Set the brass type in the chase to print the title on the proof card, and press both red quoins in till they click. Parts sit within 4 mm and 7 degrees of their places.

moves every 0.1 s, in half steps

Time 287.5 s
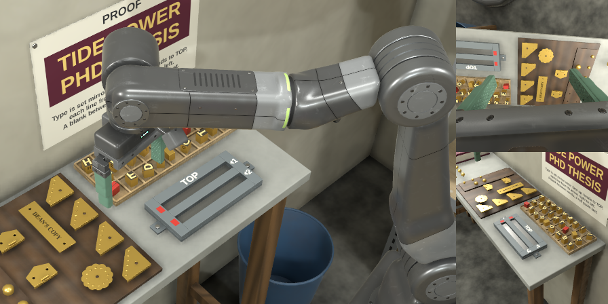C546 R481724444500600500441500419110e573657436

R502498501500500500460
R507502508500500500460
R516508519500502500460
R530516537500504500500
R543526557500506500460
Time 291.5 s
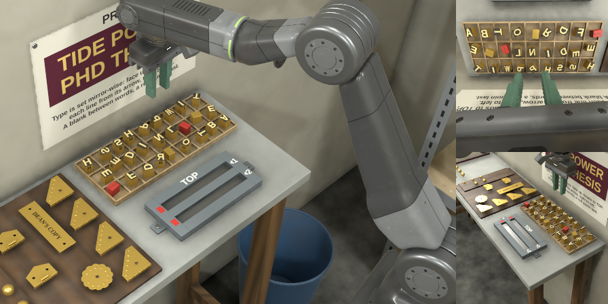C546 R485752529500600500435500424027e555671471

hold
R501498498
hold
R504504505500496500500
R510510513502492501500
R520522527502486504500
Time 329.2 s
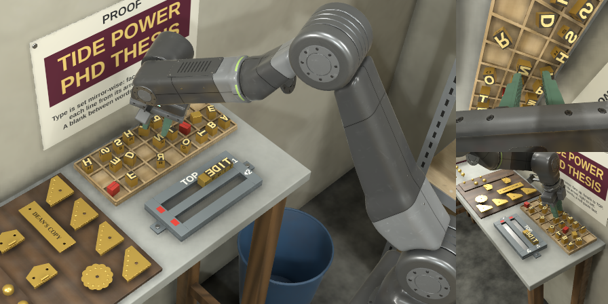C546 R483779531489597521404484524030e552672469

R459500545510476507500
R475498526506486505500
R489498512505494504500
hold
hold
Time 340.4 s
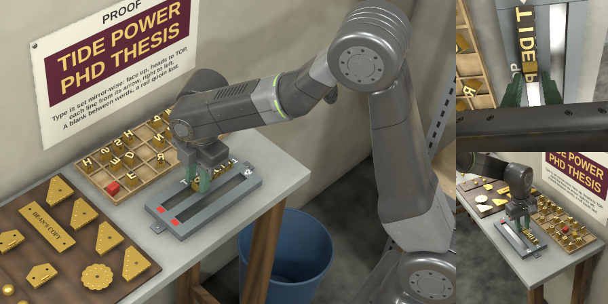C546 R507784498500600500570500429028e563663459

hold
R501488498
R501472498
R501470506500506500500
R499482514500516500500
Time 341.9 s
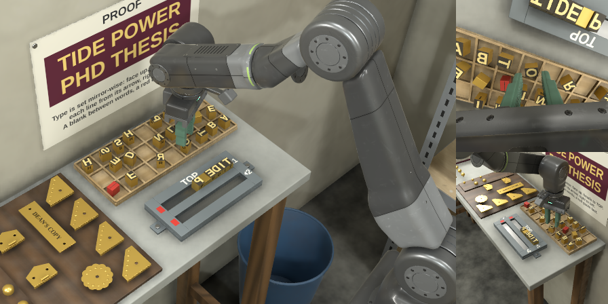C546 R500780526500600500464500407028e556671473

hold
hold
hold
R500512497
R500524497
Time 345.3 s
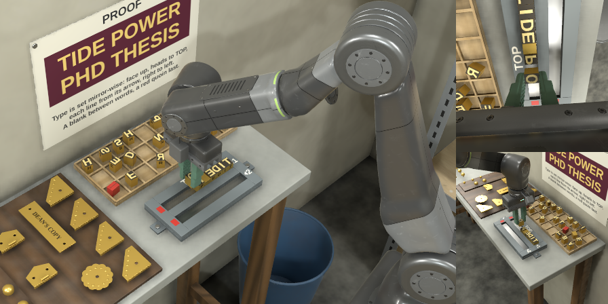C546 R504778495500600500570500429020e565662456

R503500500
R501514498
R501526498
R503528500
R503520500
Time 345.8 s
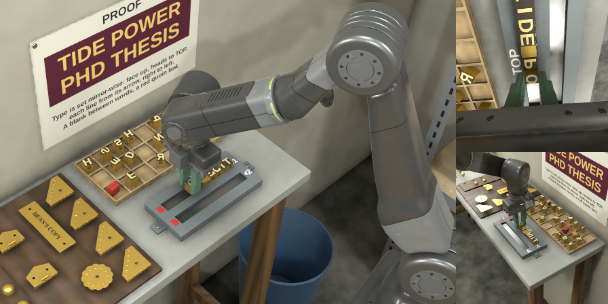C546 R504783495500600500570500429020e562663457

R505514504
R506508505
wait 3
R503498500500500500510
hold
hold
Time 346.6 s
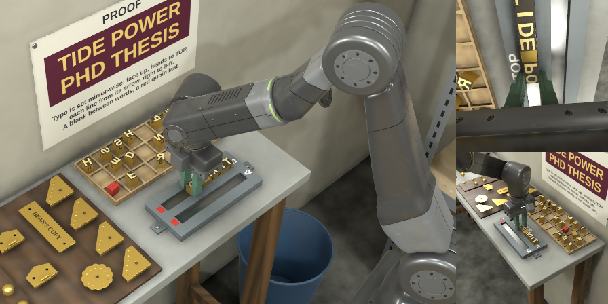C546 R505785496500600500570500429020e561664458

hold
hold
hold
R501490498
R501474498
R500468507502500501500
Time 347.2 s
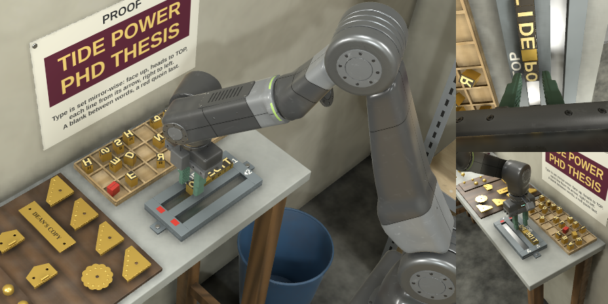C546 R504783496500600500570500429030e563663457

R497476520503500502500
R491484546504500505500
R483488572507498508500
R477490595508498509500
R474494608510498510500
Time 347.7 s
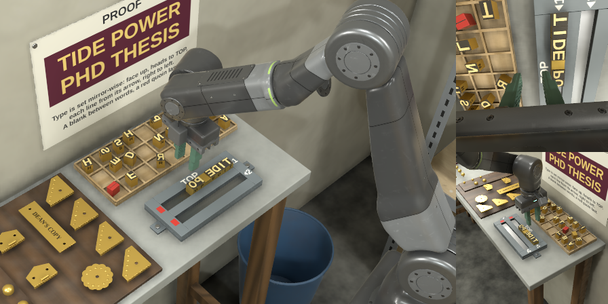C546 R501778510495600504571507430030e562664462

R472498614512500511500
R473500617512500511500
R474500612512498511500
R475502604512498511500
R479502582510500510500
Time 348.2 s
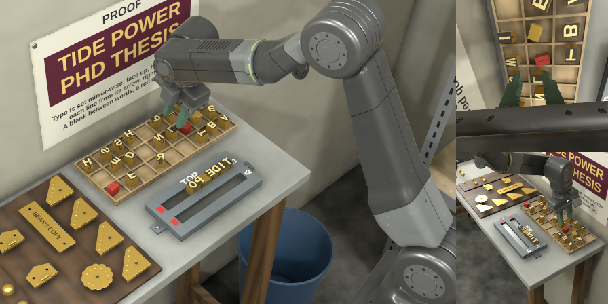C546 R493779540486598514570520432030e557672476

R487500555
R493498530505500504500
R499498512
hold
hold
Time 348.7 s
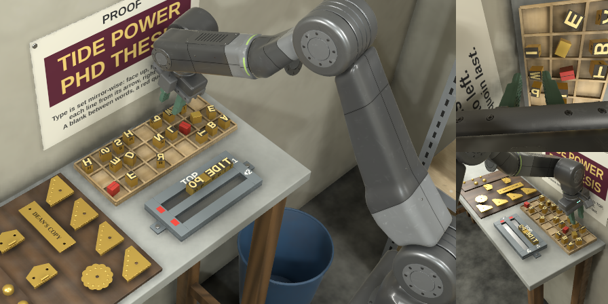C546 R491779549483597517570524432030e555675480

hold
R501514498500498500500
R502528497
R502530497
R501520498
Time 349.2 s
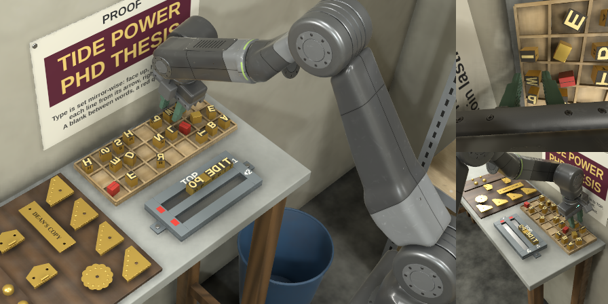C546 R491784548483597517570524433030e554676481

R501510498
hold
hold
hold
R501498498500498500470
hold
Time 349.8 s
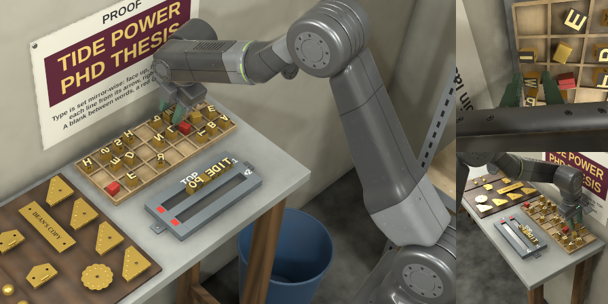C546 R491785548482597517571524434030e553677481

hold
hold
hold
hold
R502490501
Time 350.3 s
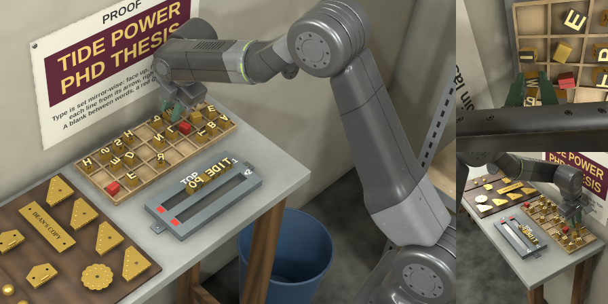C546 R491785548483597516571524434020e553677481

R502468501
R502456497500508500500
R504464488500518500500
R507478478498536499500
R509486464497556498500
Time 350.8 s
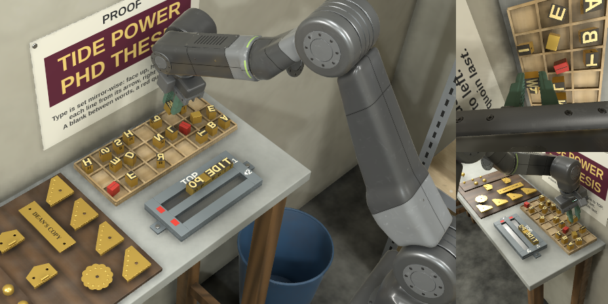C546 R492777545487597519556523421020e556673478

R512488454495572496500
R515494446492584497500
R515498444493592500500
R515498444493594500500
R514498441493594500500
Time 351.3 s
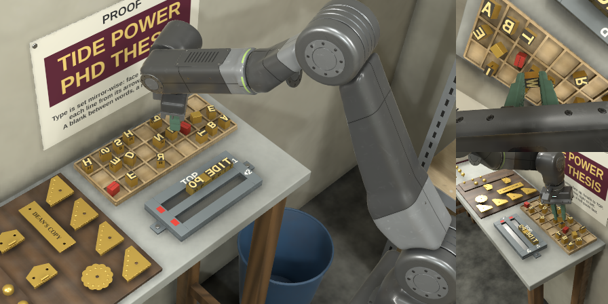C546 R495776531503599517482517403020e555671471

R513500440493594502500
R514500441492594504500
R511498441494594505500
R511498441495594506500
R510498440495592506500
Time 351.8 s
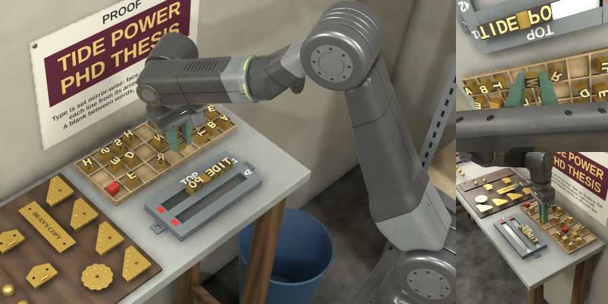C546 R498776515509599506414510450020e556669466

R509498442497592508500
R510500443498594506500
R509498442500594507500
R509498442500594507500
R508500446501590508500
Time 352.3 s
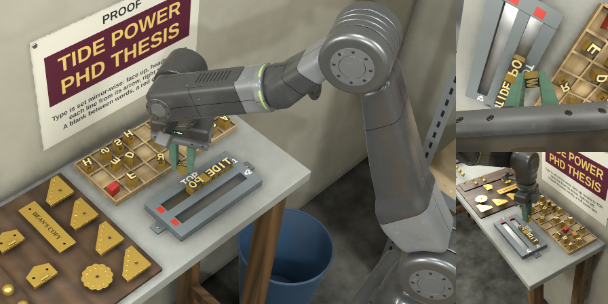C546 R500777500504600499406504533020e560665459

R509506452502582507500
R506508462502566504500
R505508474500546503500
R504506485500526503500
hold
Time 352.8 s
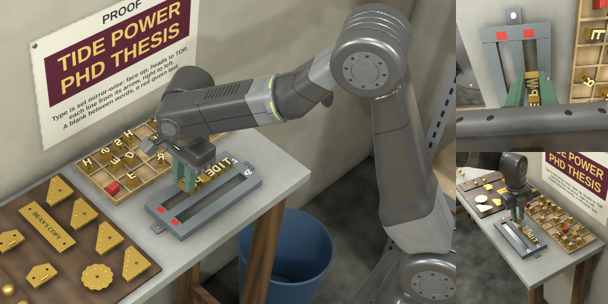C546 R501779492500600500429500571020e563662455

R504498498500502500500
R503498500
hold
R502506501
R502520501
R503528502
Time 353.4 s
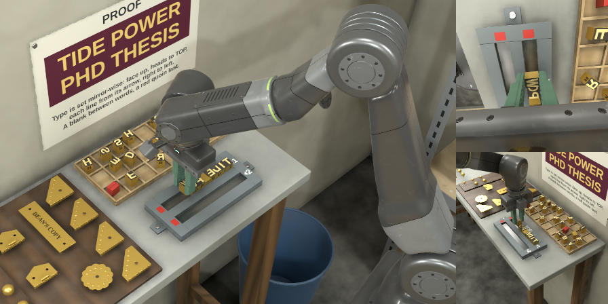C546 R501782492500600500430501571020e562663456

R503526500
R504518501
R506510502
R506504505
hold
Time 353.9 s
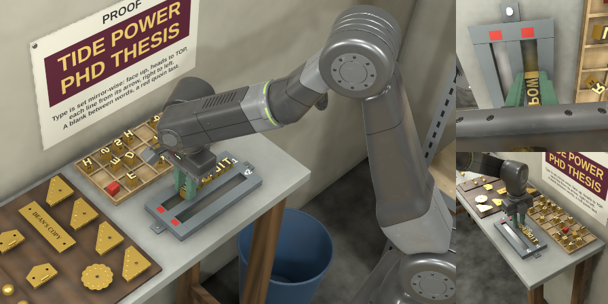C546 R502785493500600499429500571020e560664457

hold
R503498500
hold
hold
hold
R502498501500500500510
R502498501500500500507
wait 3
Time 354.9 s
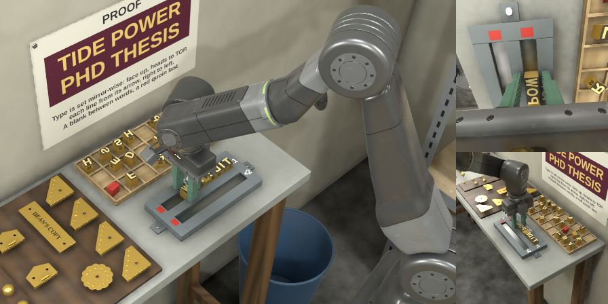C546 R502785493500600499430501571030e560664457

hold
hold
R503486500
R504472501
R507470510502504501500
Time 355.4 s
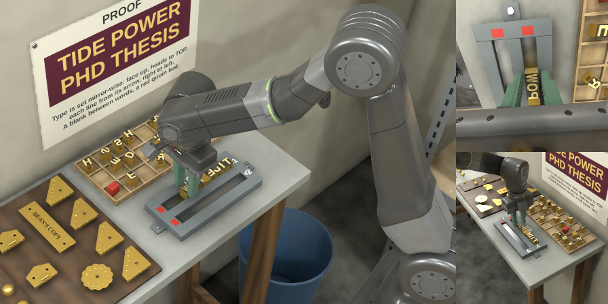C546 R502782494500600500430500571027e562663456

R508478523502506501500
R511484548500510500500
R516486572500516500500
R520492590500520500500
R522496601500522500500
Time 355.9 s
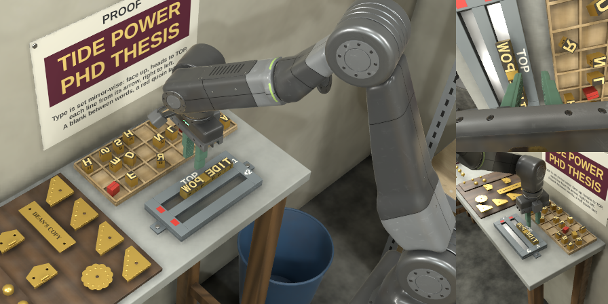C546 R506778511500600500440500580027e563664462

R523498607500524500500
R526498606501524498500
R524500605501524498500
R524500605502524501500
R522502598502522501500
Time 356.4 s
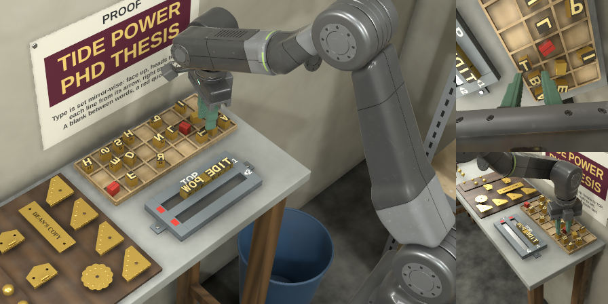C546 R512779540500600500459500591027e562670477

R520506587500518500500
R515508566500514500500
R511506543503510500500
R504502521503506500500
hold
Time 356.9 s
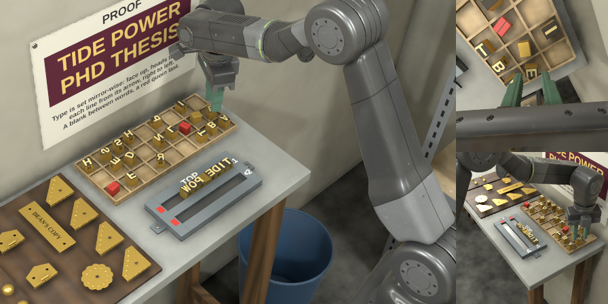C546 R514780553500600500469500595027e560675487

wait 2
R501498498
hold
R501508498
R501520498
R501524498
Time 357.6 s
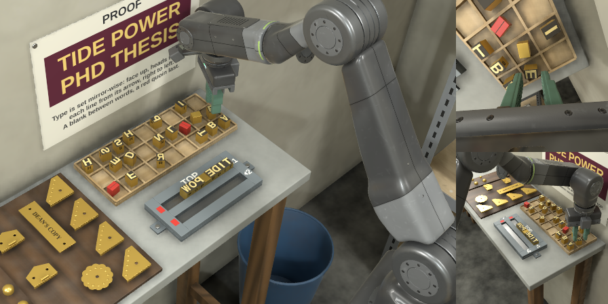C546 R514782553500600500469500595027e560676488

R501518498
R501510498
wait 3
R501498498500500500473
hold
hold
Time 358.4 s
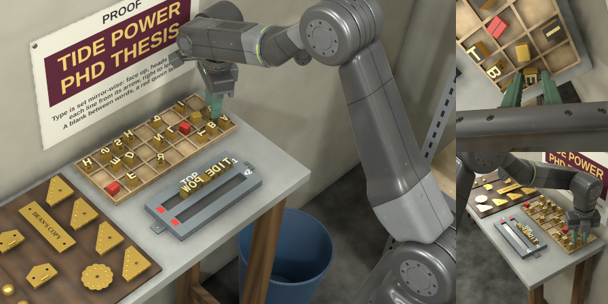C546 R514785553500600500469500595027e559677488

hold
hold
hold
R501490498
R501468498
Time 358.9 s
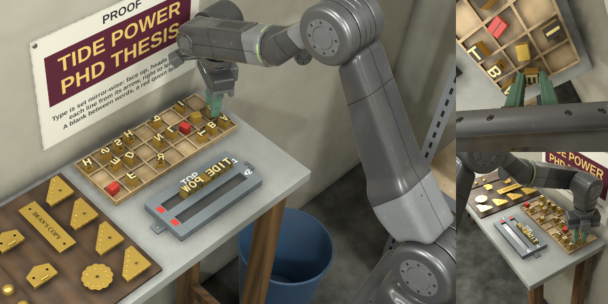C546 R514784553501600500469500595020e559677488

R499456494500494500500
R498462489500484500500
R496476479500468500500
R493482465500448500500
R490486453500428500500
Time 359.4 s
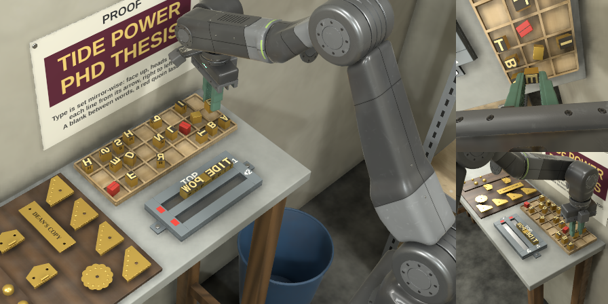C546 R513776547500600500442500581020e561673484

R488492446500414500500
R487498443499408502500
R487498440499406502500
R487498440500406500500
R485498439500404500500
